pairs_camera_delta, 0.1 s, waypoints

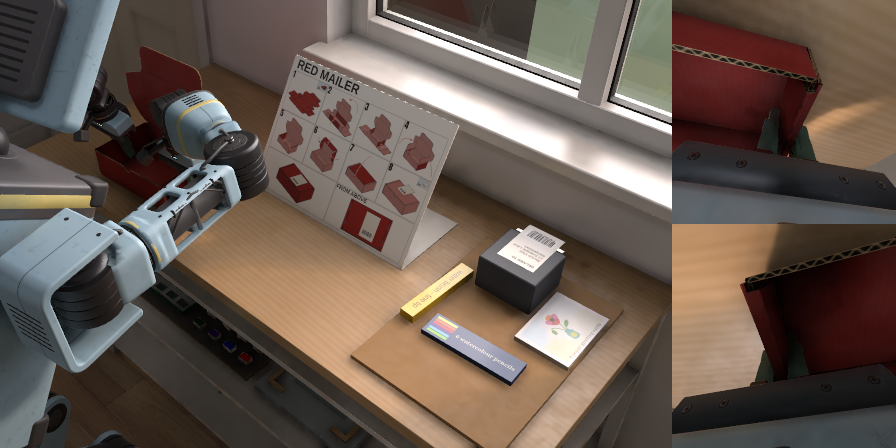R -316 -73 1643, 5 74 67, -78 -39 49, 9. L -486 -171 1740, 17 60 78, -78 -41 48, 13. Base. Camera 1009, 0 -77 -64

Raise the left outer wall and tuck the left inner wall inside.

R: position x=+1 y=+9 z=+6 rotation rx=-0.7 ry=+0.7 rz=-0.5 grip=-2 | L: position x=+1 y=-3 z=+0 rotation rx=+7.3 ry=+4.0 rz=-4.3 grip=-1 | base forward=+0 left=+0 turn_left=+0.0
